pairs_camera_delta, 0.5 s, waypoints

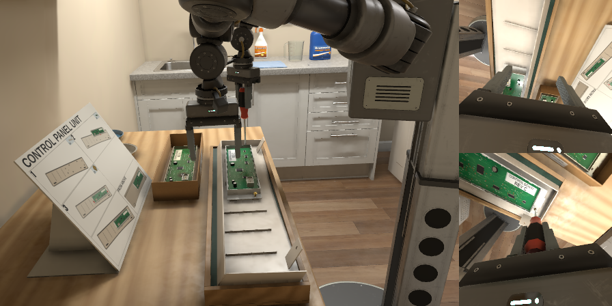R 48 -163 1193, 4 92 38, -66 -26 70, 28. L -32 1 819, 5 93 37, -100 5 -1, 91. Base. Camera 516, -3 -92 -38

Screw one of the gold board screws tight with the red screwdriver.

R: position x=+2 y=+1 z=-1 rotation rx=-2.8 ry=-58.4 rz=-24.2 grip=-28 | L: position x=+0 y=+0 z=+0 rotation rx=+0.0 ry=+0.1 rz=-0.1 | base forward=+0 left=+0 turn_left=+0.0
